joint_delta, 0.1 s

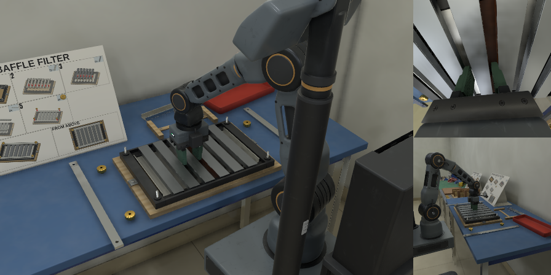R joints -14 6 122 0 52 19, 405 85 30, 0 0 -100, -9 -100 0, 36. Torso joints 394. Base. Camera -434 637 766, 67 -49 -56, -58 -81 1

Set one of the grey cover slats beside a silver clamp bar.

R500502503500495500500 B500500500
